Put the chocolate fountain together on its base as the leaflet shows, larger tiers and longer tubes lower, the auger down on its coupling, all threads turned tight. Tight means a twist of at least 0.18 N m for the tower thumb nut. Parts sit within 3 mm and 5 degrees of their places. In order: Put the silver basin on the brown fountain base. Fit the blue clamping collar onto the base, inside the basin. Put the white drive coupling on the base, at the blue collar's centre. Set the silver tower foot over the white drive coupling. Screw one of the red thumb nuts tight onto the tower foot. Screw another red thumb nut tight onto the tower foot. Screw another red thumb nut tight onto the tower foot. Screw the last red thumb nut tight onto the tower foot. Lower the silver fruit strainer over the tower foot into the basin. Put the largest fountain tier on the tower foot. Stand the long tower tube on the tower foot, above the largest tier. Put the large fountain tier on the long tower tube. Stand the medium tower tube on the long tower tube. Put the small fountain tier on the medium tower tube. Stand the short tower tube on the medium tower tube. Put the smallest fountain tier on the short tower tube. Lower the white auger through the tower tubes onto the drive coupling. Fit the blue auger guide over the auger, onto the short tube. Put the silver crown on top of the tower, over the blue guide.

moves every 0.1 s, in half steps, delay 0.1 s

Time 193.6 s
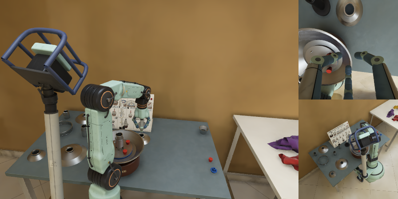C528 R497675484499600499591501458037t500473646i523513647m477514646e454586414

R601538525501472499500
R602538521500472497500
R602538515500474497500
R602536510501474499500
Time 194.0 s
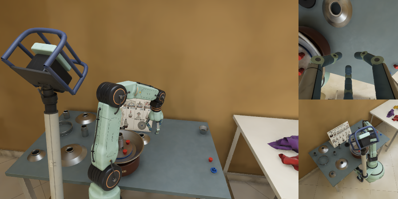C528 R519683491499600499598501479037t500473646i523513647m477514646e465591429

R606536503501474499500
R605536498500474497500
R606536494500474497500
R605534490501476499500
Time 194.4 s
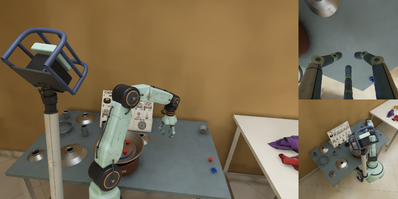C528 R541691492499600499600501498038t500473646i523513647m477514646e479598439

R603532483501476499500
R601532476500478497500
R600532472500480497500
R600532469501480499500
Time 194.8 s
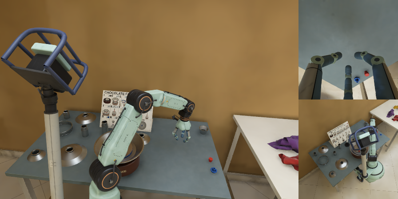C528 R564698488499600500599501516038t500473646i523513647m477514646e495606444

R598532465501478499500
R598532462500474497500
R598532459500474497500
R594530460499476499500
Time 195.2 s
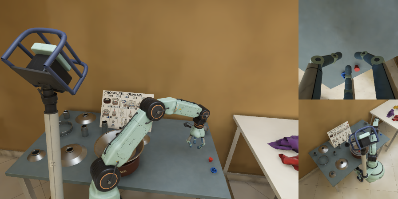C528 R585705481500600500594500533038t500473646i523513647m477514646e511617444

R589526461499478499500
R579524465501482499500
R556518474501488499500
R535512484500492497500
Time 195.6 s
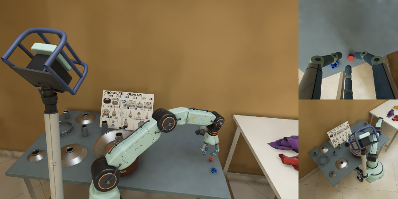C528 R605711473500600500588500548038t500473646i523513647m477514646e526632441

R517504491
hold
R500500500500500500500
hold
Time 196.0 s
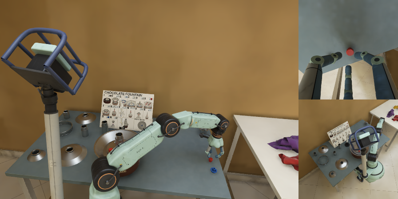C528 R609712470501600500586500551038t500473646i523513647m477514646e529636439

hold
R500506503
R500512506
R502524507
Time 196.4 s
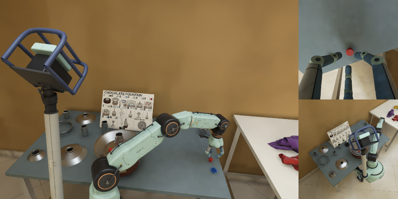C528 R609713471500600500586500551038t500473646i523513647m477514646e529636439

R503534508
R503540506
R500540503t500504500i496498500m503498500
R499528501
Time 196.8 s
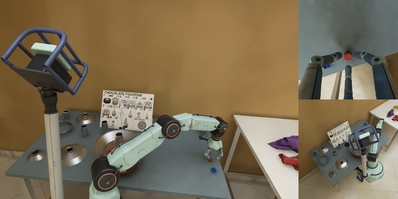C528 R610720472500600500586500551037t500474646i523513647m477514646e531640441

R500516500t500504500i496497500m503498500
R500508500t500504500i496497500m503498500
Rt500504500i496497500m503498500
Rt500504500i496498500m503498500
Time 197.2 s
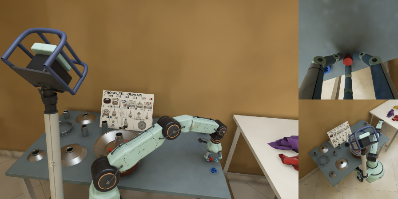C528 R610724472500600500586500551028t500478646i519510647m480512646e531641441

Rt500504500i495498500m504498500
Rt500501500i499500500m500499500
Rt500505498i492496496m507496497
Rt500511494i486491491m514492492
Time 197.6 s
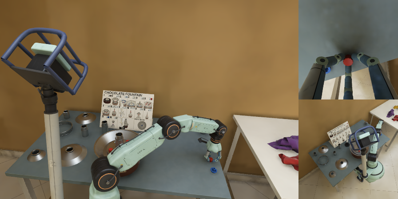C528 R610724472500600500586500551022t500481647i515509647m482510647e531641441

Rt500515492i481489488m519489489
R500498500m518490490
R500486500
R497470500t500513494
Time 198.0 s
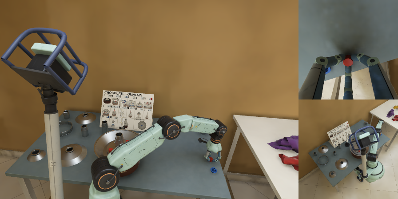C528 R610723472500600500586500551020t500483646i514508646m483510646e531641441

R482450507500496500500
R459436516499494501500
R437432525499490501500
R423432531500488500500
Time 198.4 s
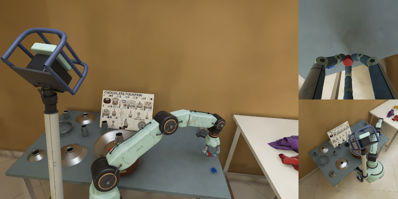C528 R604712474500600500584500554020t500483646i514508646m483510646e527634441

R416434532500486500500
R411434534500486503500
R413434532500488503500
R414434534499488501500
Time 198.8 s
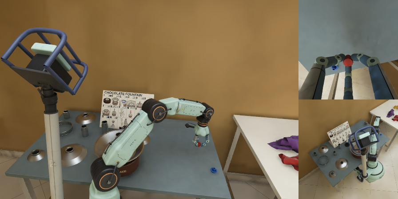C528 R585698481500600500578500562020t500483646i514508646m483510646e511617443

R414434534499486501500
R413434532500486503500
R411438528500488503500
R408440525500486500500
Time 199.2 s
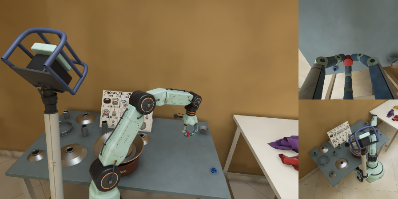C528 R567683488500600500572500570020t500483646i514508646m483510646e496606442

R407444521500484500500
R405446517500482503500i483489490
R404448513500482503500
R403452508499482501500
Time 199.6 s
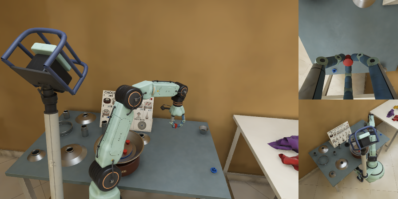C528 R546671492500600500563500578020t500483646i514508646m483510646e481597438

R398452507499482501500
R397454506500482503500
R395456502500482503500
R394462497500482503500
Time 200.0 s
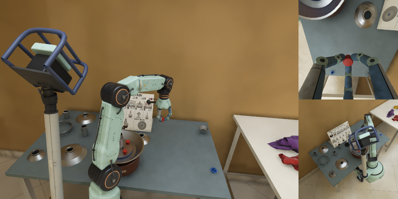C528 R524661493500600500552500586020t500483646i515508646m484510646e467591430

R392468493499480501500
R394474489499476501500
R394482483500474503500
R392488479500474503500
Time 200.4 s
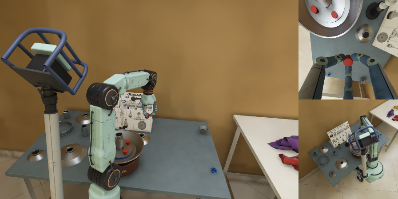C528 R501655491501600500537500593020t500483646i515508646m484510646e456587418

R389496473500474503500
R393508469500474503500
R396520466500472503500
R399530463500472503500
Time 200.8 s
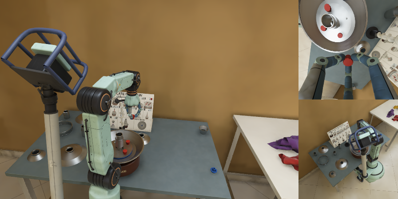C528 R477655485500600500518500598020t500483646i515508646m484510646e452585403

R405542460500472503500
R410554460499472501500
R430572468499478501500
R452590478500486503500
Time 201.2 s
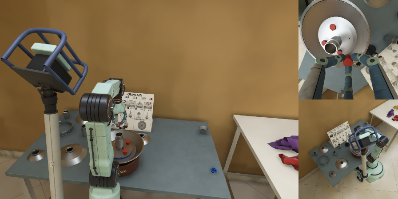C528 R457665476501600500498500600020t500483646i515508646m484510646e457585391

R474594489500494503500
R490592496
R500570500
R500542500
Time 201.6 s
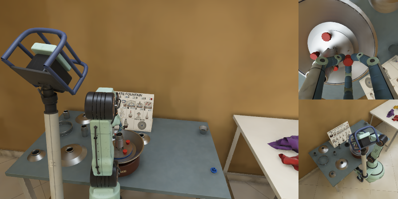C528 R453685474500600499493501600020t500483646i515508646m484510646e460585395

R500518500
hold
Ri482491490m516489490
hold
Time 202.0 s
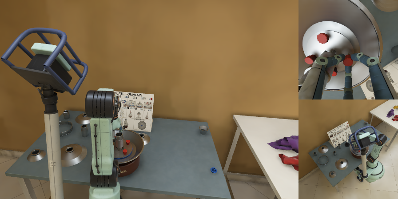C528 R453688474500600500494500600020t500483646i515508646m484510646e460585397

R500500500
R499504501
R497508503
R499510501
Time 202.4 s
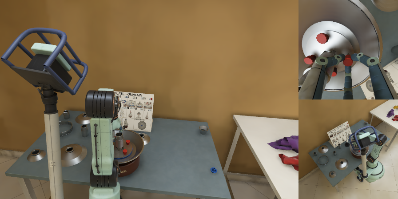C528 R453689474500600500494500600020t500483646i514508646m483509646e460585397

R500510500
R500512500
R499512501
R500512500
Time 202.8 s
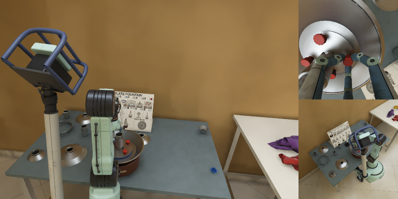C528 R452691474500600500494500600020t500483646i514508646m483509646e460585399

R500510500
R500510500
R500510500
R500500500
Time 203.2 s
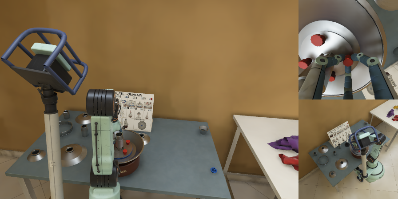C528 R452693474500600500494500600019t500483646i514508646m483509645e459585400

Ri484490490m517490491
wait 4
Rt500514493i483490490
R500500500500508500500t500515493i482489490m518489490
R500502500500546500500
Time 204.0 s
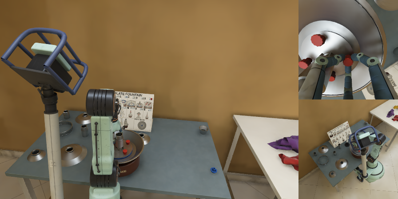C528 R452693474500600500494500600020t500483646i514508646m483510645e459585400

R499502501500586500500
R499500501500602500500
R500502500500598500500t500511495i486492492m514491493
R500502500500562500500t500504498i495497498m505497498
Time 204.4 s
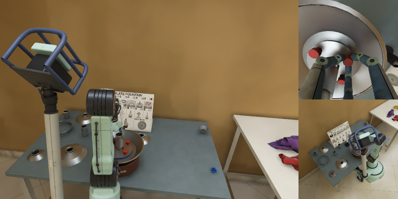C528 R452693474500600499545501589019t500483646i514508646m483510645e459585400

R501500499500514500500t500499500i501500500m499500500
R501502499500458500500t500497500i503501500m497501500
R501502499500414500500
R500500500500396500500
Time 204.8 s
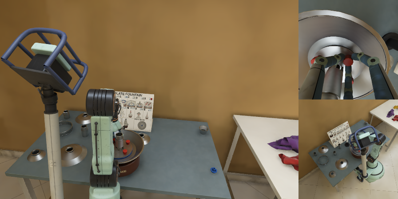C528 R453693474500600500557501582024t500481646i517509647m482510646e459585400

R500500500500402500500t500504501m504498501
R500500500500438500500t500503501i500501500m508495501
R500500500500486500500t500501500
R500500503500542500500t500505497i492496497m505497496
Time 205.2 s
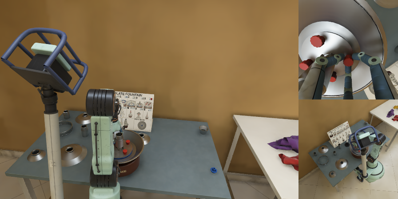C528 R453693474500600500495500600024t500481647i518510646m482510647e459585400

R499502501500586500500t500512494i485492493m512493491
R499502499500604500500t500517492i480489489m517490488
R500498500500600500500i483490490
R500496500500562500500t500514493m516489490
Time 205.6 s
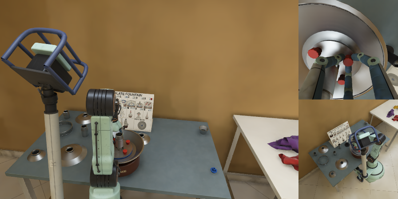C528 R453693474500600500545500589020t500482646i515509646m484510646e459585401

R500494500m516488490
hold
hold
R500492500t500507497i491494496m508494496
R503492500503492500500t500501500i499500500m500501500
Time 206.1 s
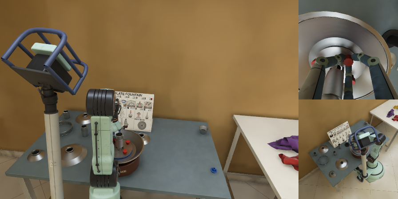C528 R453693474500600499568501574020t500483646i515509646m484510646e459585400

R503492500503460500500t500498500i502501500m498501500
R500494503500434500500t500497499i503502499m497503499
R489498514499450499500t500497499i503501499m497502500
R480500520m498501500
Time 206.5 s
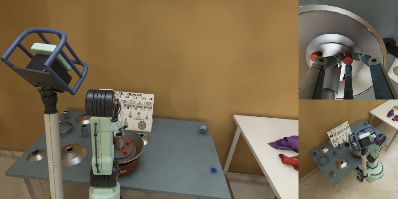C528 R453692475499600501546500589025t500479647i517510646m483511646e459585399

R482500493
R492500462
R521500462
R542502480m502491499
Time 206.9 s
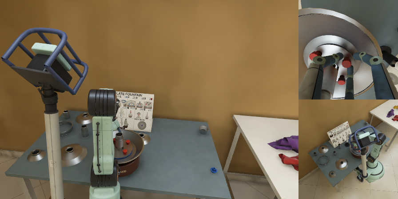C528 R450692474500600501538499592034t500477646i520511646m479521647e461585398

R537502516m502495499
R519502544i493500499
R485504538i489502498m501500500
R456502516t500501500i495501499m500501500
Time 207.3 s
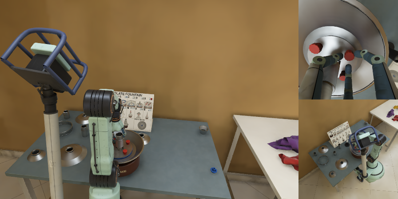C528 R456692476500600500538500592033t500476646i523511646m480512646e458585400

R459502485i499501500
R484502459t500506498
R519500460t500501500i501500501m500497500
R542502480m501490499
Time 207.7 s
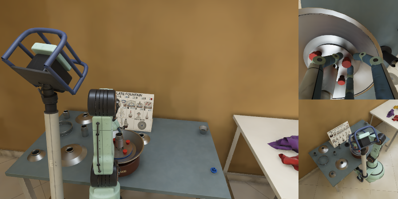C528 R450692474500600501538499592034t500477646i519512646m479521647e461585399

R537502516t500499500
R519502544i493500499m501499500
R486502540i490500498
R456500516i496500499m500501500
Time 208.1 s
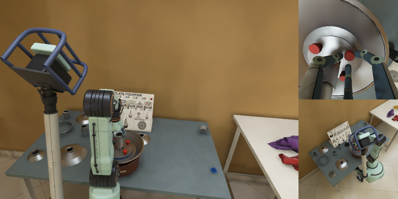C528 R456692476500600500538500592033t500476646i523512647m480512646e458585400

R459502485i499501500
R484502459t500506499
R519500460t500501500i501500500m500497500
R542502480i501500500m501491499
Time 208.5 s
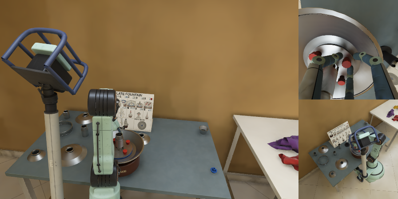C528 R450692474500600501538499592035t500476646i520512646m479521647e461585399

R536500518m501494499
R519500544t500499500i494501499m501499500
R485502538i491500498
R456502516i496500499m500501500
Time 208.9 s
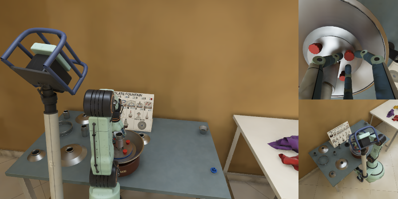C528 R456692476500600500539500592034t500475647i524512647m479512646e458585401

R460502486t500506499i499500500
R487502459t500505499i500501500
R519500460t500501500
R541500481m502494499
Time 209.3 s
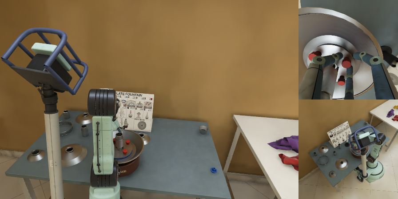C528 R450692474500600500539499592035t500476646i520512646m478519647e461585399

R536500518t500499500m501496499
R519500544i494501499
R485502538i491500499m500499500
R456500516i497500500
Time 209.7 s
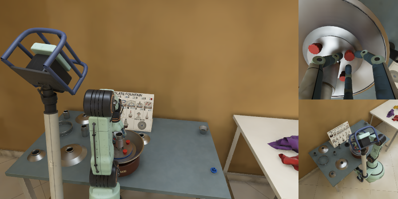C528 R456692476500600500539500592034t500475647i524512647m479512646e458585401

R459500485t500506499
R484502459t500505499
R519500460t500501500
R541500481i501500500m503494499
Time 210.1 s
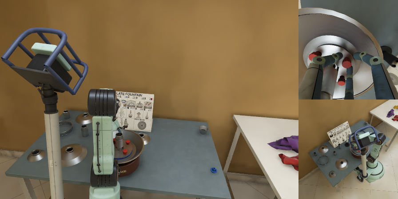C528 R450692474500600500539499592036t500476647i521512647m477519647e461585399

R537500519m502496499
R519502544m500499500
R485502538i491500498
R455500515i496500499
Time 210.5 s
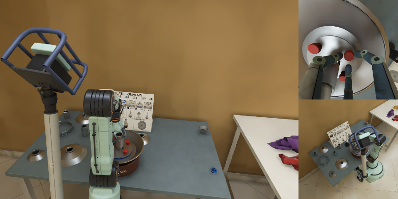C528 R456693476500600500539500592035t500475647i524512647m479512646e458585401

R459500485i499500500
R484502459t500504498
R519500460t500501499
R542500480m503494499
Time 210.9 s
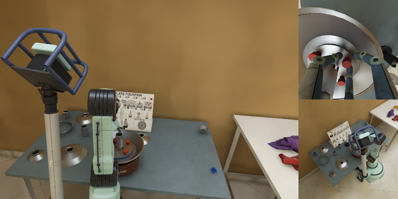C528 R450692474500600500539499592036t500476647i521512647m477519648e461585399

R536500518m502496499
R518502545m501499500
R485502541i491500498m500499500
R459500519i496500499
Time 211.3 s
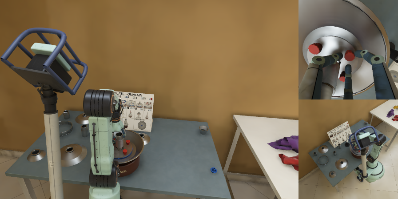C528 R456693475500600500539500592035t500475646i524512647m479512647e458585401

R473500496i499500500
R504502479t500506499i500501500
R514500480t500502500
Rt500500501
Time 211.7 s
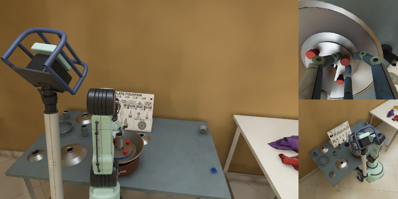C528 R452693475500600500539500592033t500476646i521512647m479512647e459585401

Rt500499500
Rt500499500
R497500503
R486500514500496500500
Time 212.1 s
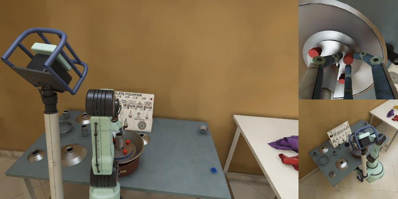C528 R453693474500600500539500592033t500476647i521512647m479512647e459585400

R476500522500494500500
R477502495
R492502462
R521500459
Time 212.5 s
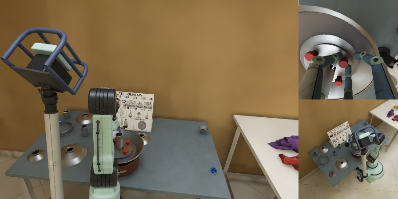C528 R449693475500600501536499593036t500475647i521512647m478518648e461585399

R542502480m503493498
R537500519m502494498
R518500545m500498499
R482502538i493501499m499499500
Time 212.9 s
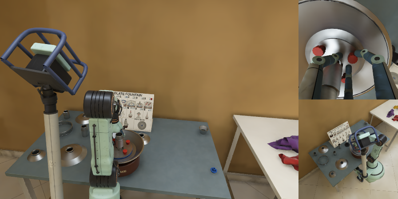C528 R455693473500600501536499593036t500475647i527511647m479513646e458585398

R455502515
R462502485t500506499i499500500
R487500459
R521500459t500501500
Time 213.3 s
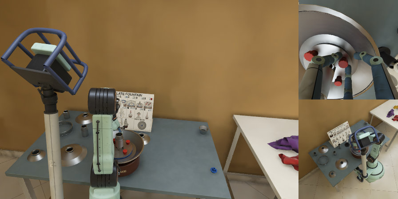C528 R449693476500600500536500593035t500475647i521512647m478515647e460585402

R542502480m503493499
R536500518m503494499
R516500544m501498500
R484502537i493501498m500499500
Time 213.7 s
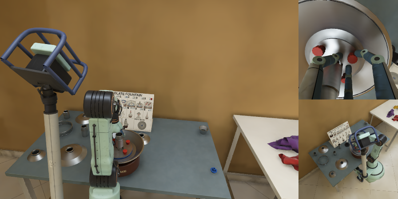C528 R455693473500600501536499593036t500476647i527511648m479513646e459585398

R456500516i498500499
R459500485
R484500459
R521500459
